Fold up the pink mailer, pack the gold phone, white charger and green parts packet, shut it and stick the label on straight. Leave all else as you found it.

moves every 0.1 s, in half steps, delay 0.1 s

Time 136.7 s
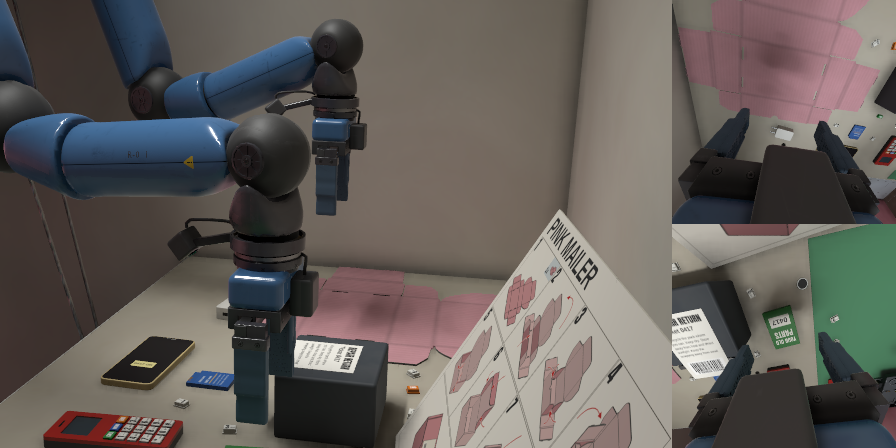C514 R485584427500600500483500401094e413525461 L500562540500600500483500401094e429526570

hold
R508492525497492497500
R519480563493480495500
R522472588492474494500
R522472594491472492500
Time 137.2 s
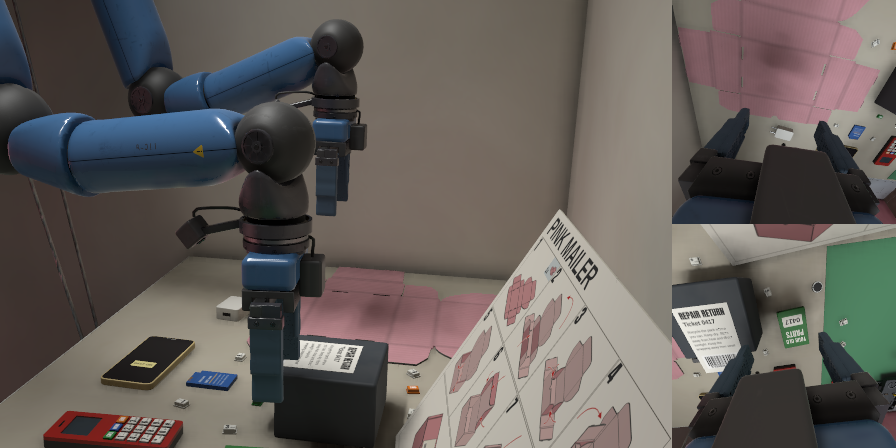C514 R489580438503600496495496400094e411526467 L500562540500600500483500401094e429526570

R519472594491472489500
R515472595492470491500
R510472593492470491500
R509472594494472490500
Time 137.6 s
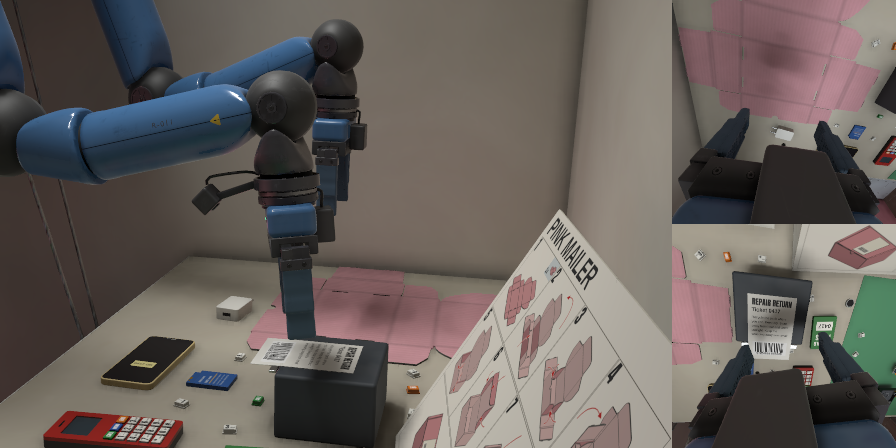C514 R492575457511599491515490402094e408528472 L500562540500600500483500401094e429526570

R503472597494472490500
R497470596494470490500
R493470595497470490500
R489470596497470490500
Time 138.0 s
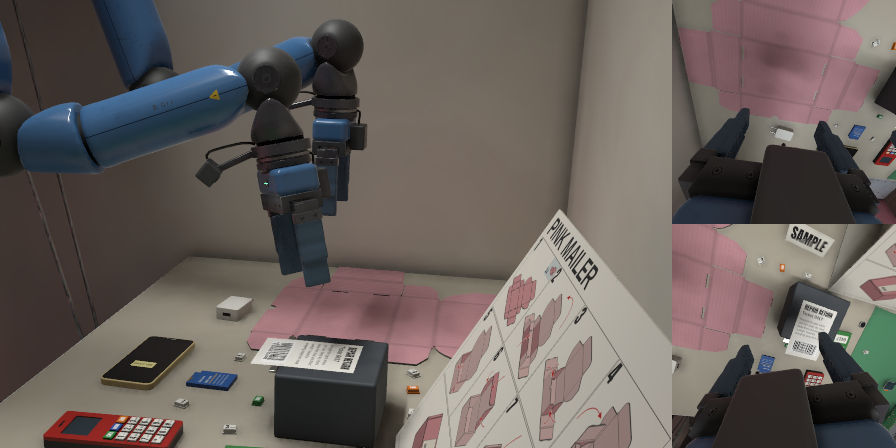C514 R492568478521597489535482408094e403530478 L500562540500600500483500401094e429526570

R486472595495470488500
R485472594497470487500
R487478568498478491500
R493490529
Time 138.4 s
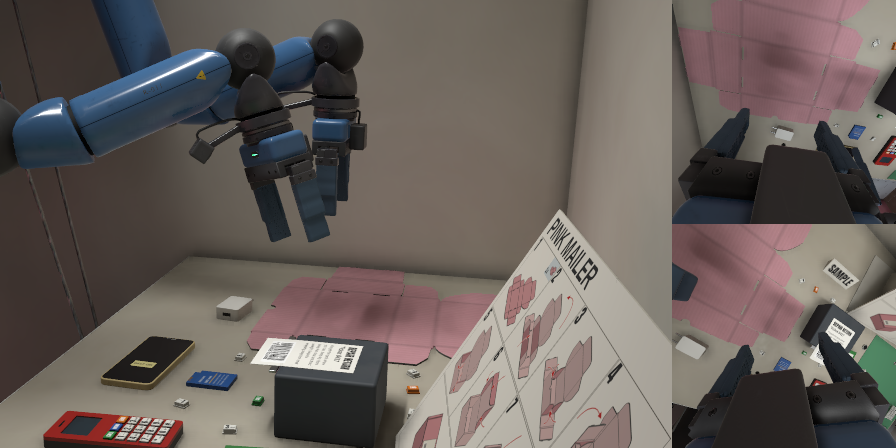C514 R489562499532594492553475419094e397531482 L500562540500600500483500401094e429526570

hold
R502500499
hold
R500504500 L500504500
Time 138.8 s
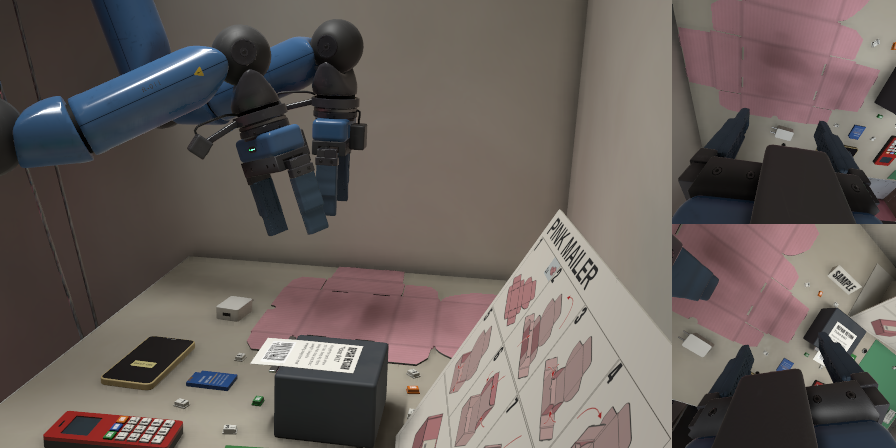C514 R489562500532594493554475419094e397531482 L500562540500600500483500401094e429526570

R498516501e499516498 L498514501e500516500
R498532501e499534498 L498530501e500534500
R500544500e497544500 L500544500e500544500
R502552499e496544498 L502552499e498544501
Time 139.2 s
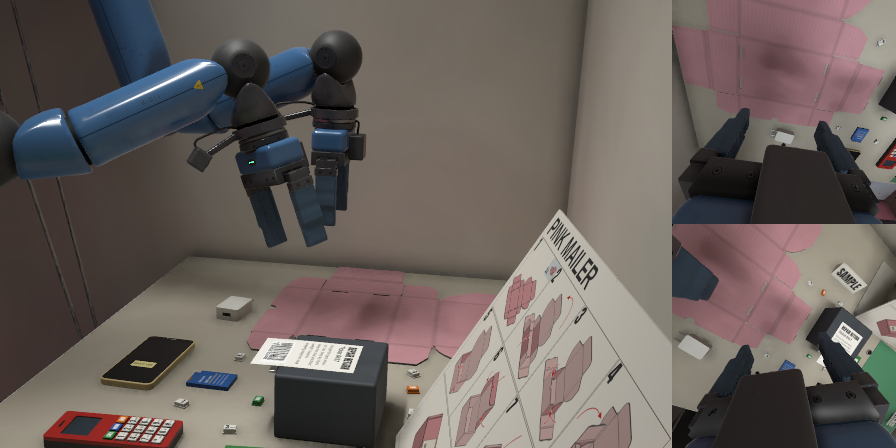C514 R489567500532594493554475419094e397534482 L500567540500600500483500401094e429529570

R500550500e496542498 L500550500e498542501
R500540500e499540498 L498542501e498540501
R500538500e499540498 L498538501e500540500
R500540500e499542498 L500538500e500540500
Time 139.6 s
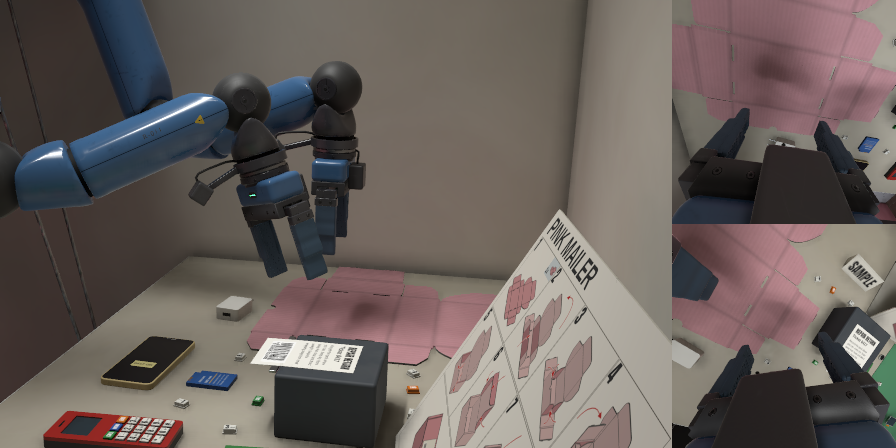C514 R489578500532594493554475419094e397546482 L500579540500600500483500401094e429541570

R500538500e499542498 L500538500e502540499
R500536500e500540500 L500538500e500540500
R500532500e500540500 L500534500e502540499
R500522500e503534500 L499522498e503534497
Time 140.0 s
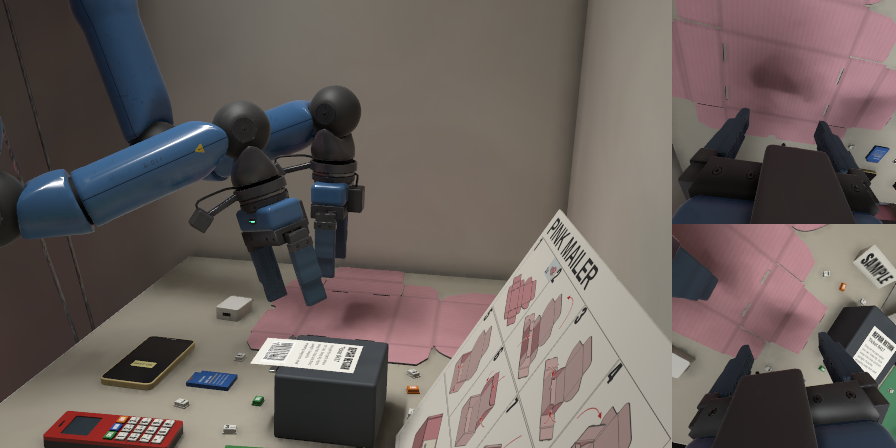C514 R489586500532594493554476419094e397552482 L500586540500600500483500401094e429548570

hold
L500498500
hold
hold
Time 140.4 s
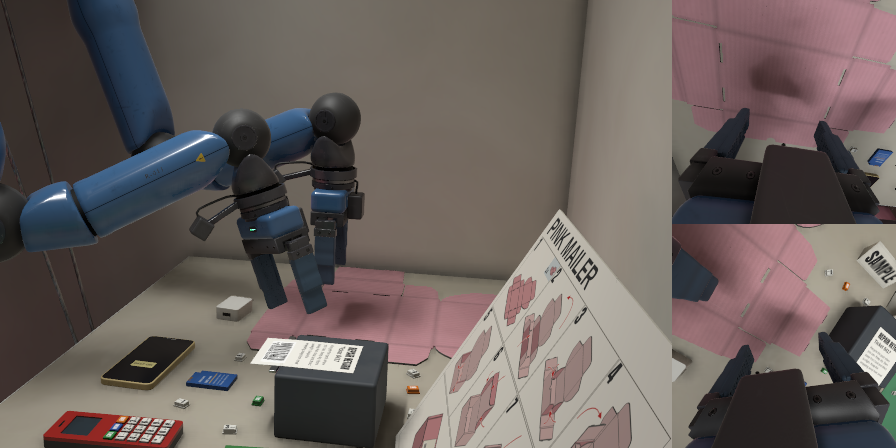C514 R489588500532594493554475419094e397557482 L500588540500600500483500401094e429552570

R492500538498478507500 L522502505492524494460
R486498577496456517500 L545502510483548489460
R485498591495448519500 L553500513480556485460
R487498590495448519500 L552500512479556484460
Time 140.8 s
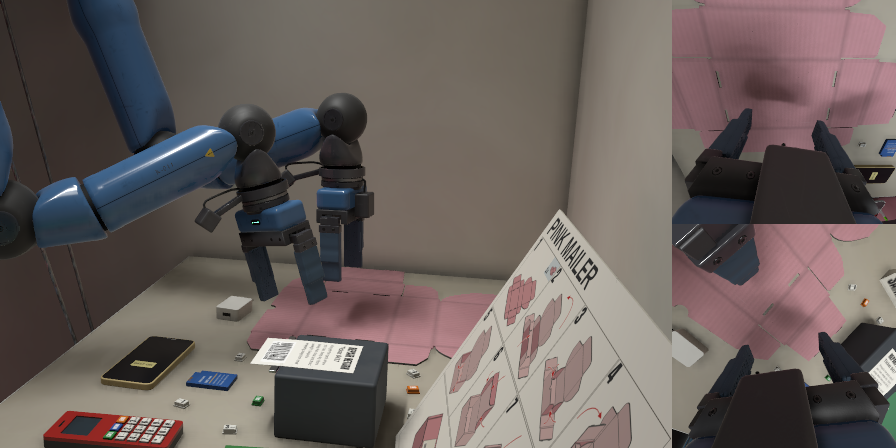C514 R487587510526597497571479433094e400556484 L506588541504600491461494408080e431552571

R485498588494448521500 L549500511479556484472
R484496587494450521500 L547498510479556484500
R483496585495450519500 L549498508479558484500
R486496580496452517500 L549498511479558484500
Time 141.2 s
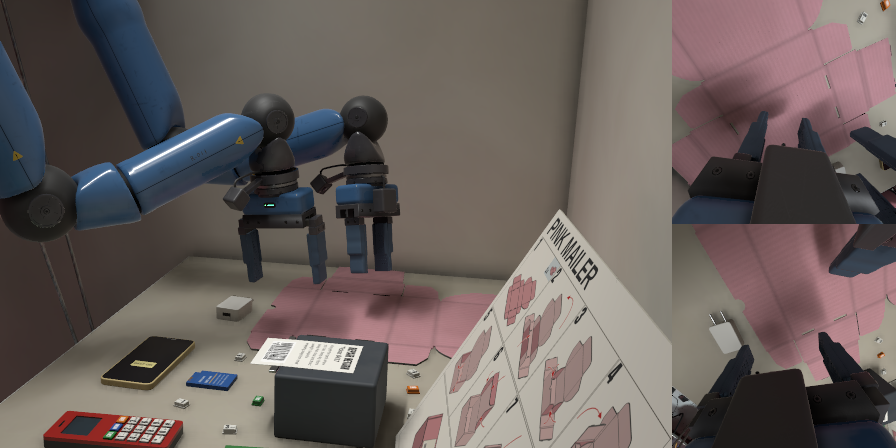C514 R484587530512599500594489466094e409552492 L517588543508596472425487435045e435550575

R492498549498470510500 L547498513480556485500
R497500515 L546498511480556485500
R500500500501500502500 L545498510479556484500
L545496510479556484500
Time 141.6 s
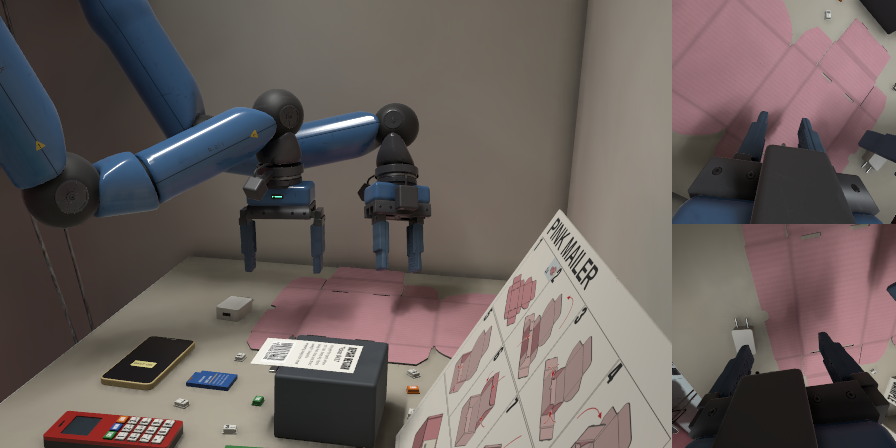C514 R482587539505600499599495484094e414549498 L527588546502589455404489475045e445545579

L544496512481556484500
L540496513483550486500
L523498509488530492500
L505498503496510495500
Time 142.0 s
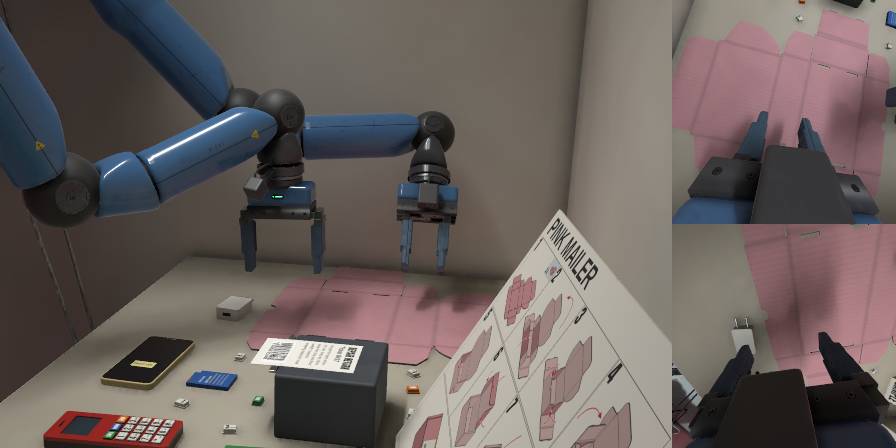C514 R482587539505600500599495484094e414549498 L537587548491582443401499515045e462532583

L497500500
hold
L499500498500500500500
hold
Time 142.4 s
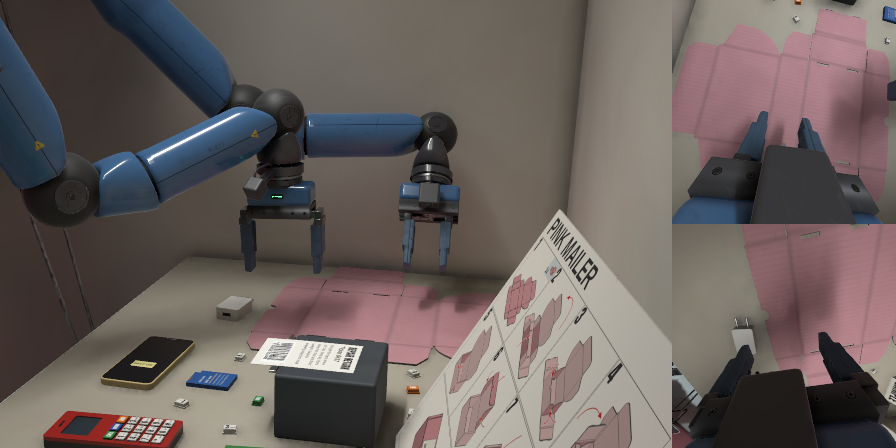C514 R482587538505600500599495484094e414549498 L536587548491582443401500516045e462533583

R504520499 L503520500
R511554501500500503500 L503556500
R513574500 L503572500
R510574499 L503564500
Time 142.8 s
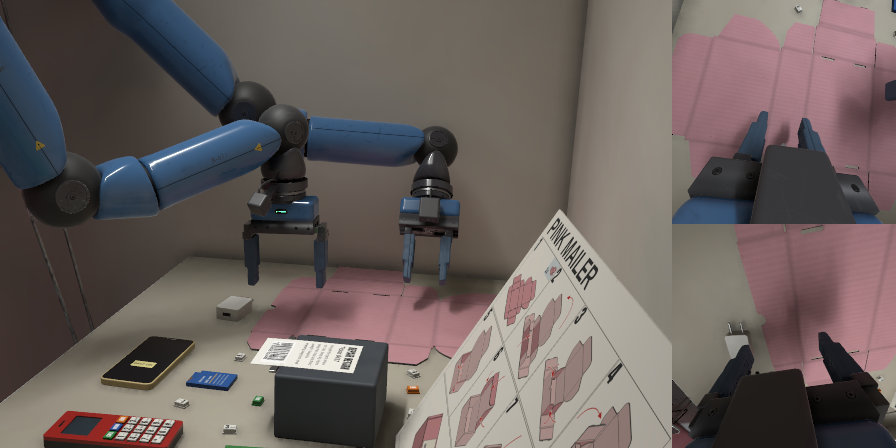C514 R484596538503600500599497484094e415549498 L537597548491582443401500516045e465530582

R503560500 L503550500
R500538500500500497500 L500536500
R502520499 L498524501
R510512497
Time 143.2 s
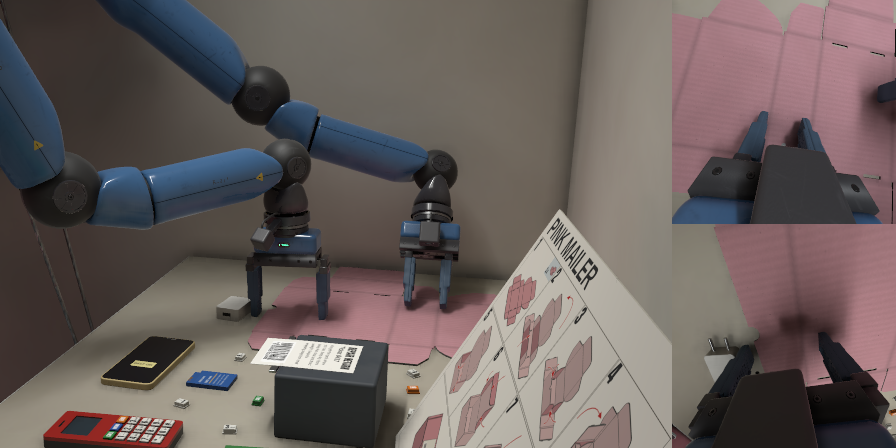C514 R484605538505600500599495484094e414549497 L537603548491581443401501516044e470524583

R517512496
R522512495
R523510496499500496500
hold
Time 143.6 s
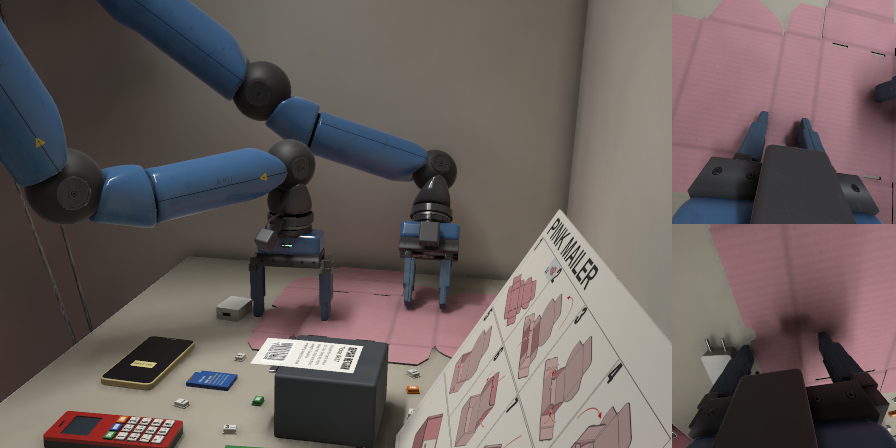C514 R486605538503600500599497484094e416548498 L537603548491581442401501516044e470523583

hold
hold
R513510497
R515502496
R515488496
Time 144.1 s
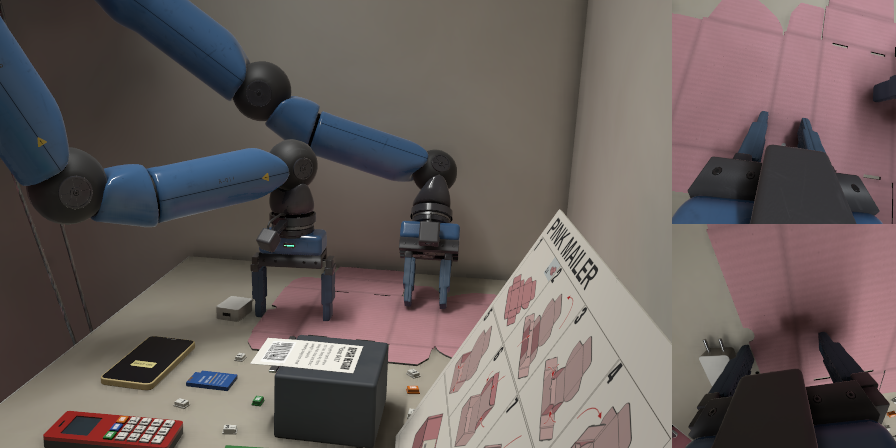C514 R486605538503600500599497484094e417548498 L537603548491581442401501516044e470524583

R514468498499502493500 L496526501503502500500
R516450500498502491500
R520436499499500490500
R527426498498500488500 L496524501
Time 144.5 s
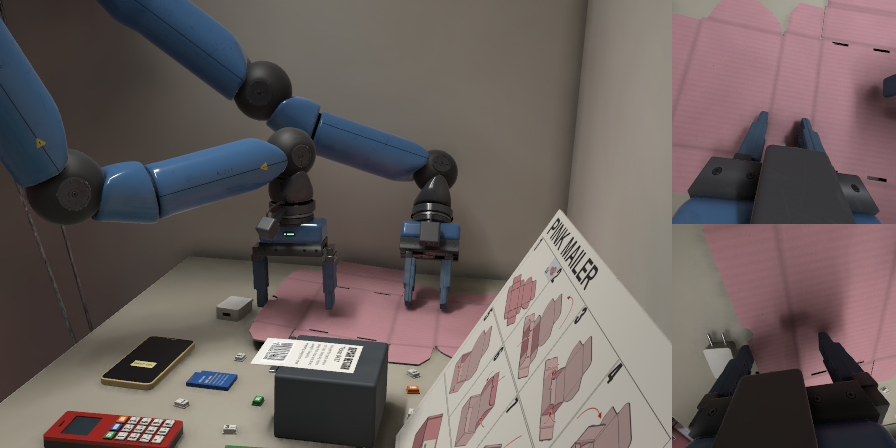C514 R487599538506600499598494483094e416548498 L538603548491581442401501516044e471523583

R536416496498500488500
R546410495500500487500
R559412492498502486500
R573418491497502487500
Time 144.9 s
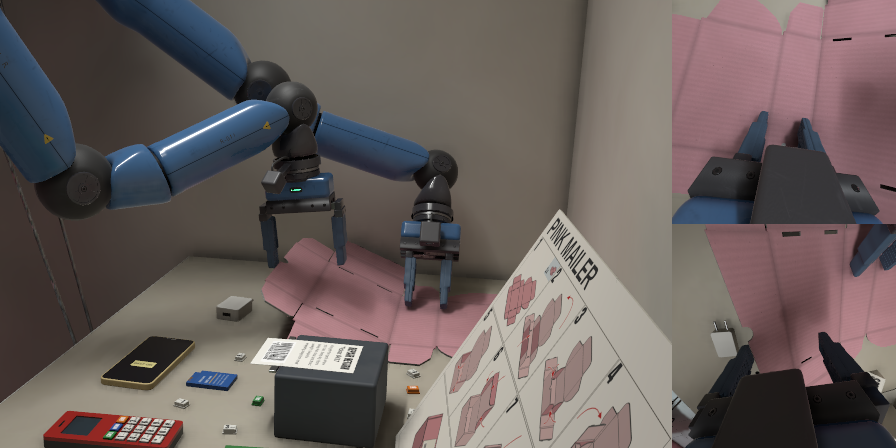C514 R492581537513599498598487484094e419546499 L538603548491581443401500516044e471523583

R585424489500502487500
R596434487498502486500
R605444485497502484500
R612454484499502483500
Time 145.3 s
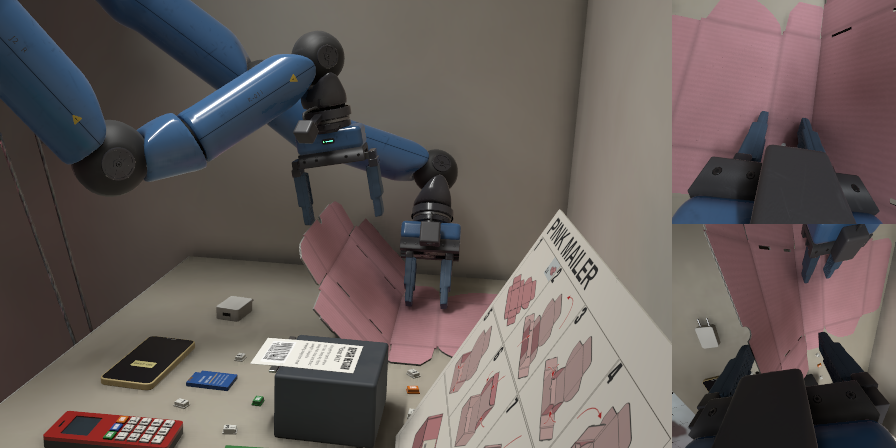C514 R509561534521598496596479484094e435535504 L538603548491582443401501516044e471523583

R573482491499502483500
R498518504498502486500
R443544514498502488500
R429554515498502488500
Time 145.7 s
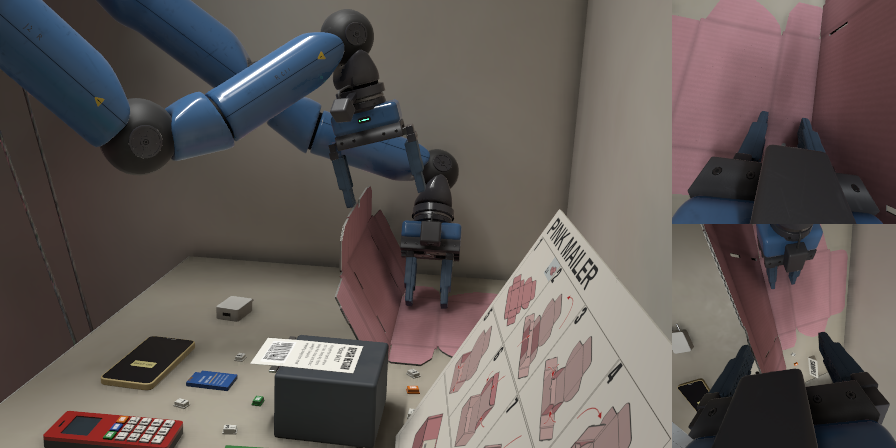C514 R515558533529596496594471484094e432537503 L538603548491581443401500516044e471523583

R431562514498500488500
R438568513498500488500
R445574512498502486500
R452580511498502486500
